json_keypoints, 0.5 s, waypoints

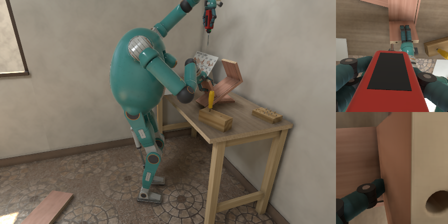R 418 46 897, 57 33 -75, 66 36 66, 11, tips 0 -14 144, 12 14 146, -12 14 147. L 394 106 1297, -1 -3 -100, 40 -92 2, 35, tips 0 25 144, 12 -27 146, -12 -27 146. Base. Camera 234 -1325 1325, -6 91 -41, 100 7 1
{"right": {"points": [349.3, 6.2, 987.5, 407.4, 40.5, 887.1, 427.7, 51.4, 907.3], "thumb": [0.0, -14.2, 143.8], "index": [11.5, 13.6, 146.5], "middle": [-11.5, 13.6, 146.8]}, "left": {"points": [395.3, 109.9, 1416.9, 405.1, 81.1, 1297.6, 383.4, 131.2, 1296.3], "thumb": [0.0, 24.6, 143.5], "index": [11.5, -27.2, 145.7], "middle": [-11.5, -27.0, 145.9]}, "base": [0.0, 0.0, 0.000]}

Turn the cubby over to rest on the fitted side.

{"right": {"points": [379.0, 25.1, 994.1, 429.0, 36.3, 885.1, 446.0, 39.4, 895.1], "thumb": [0.0, 26.3, 114.2], "index": [11.5, -23.3, 122.5], "middle": [-11.5, -20.8, 126.1]}, "left": {"points": [394.2, 109.6, 1417.1, 401.1, 87.4, 1297.6, 385.1, 124.4, 1296.7], "thumb": [0.0, -19.5, 116.5], "index": [11.5, 11.4, 129.2], "middle": [-11.5, 11.5, 128.8]}, "base": [0.1, -0.2, 0.000]}
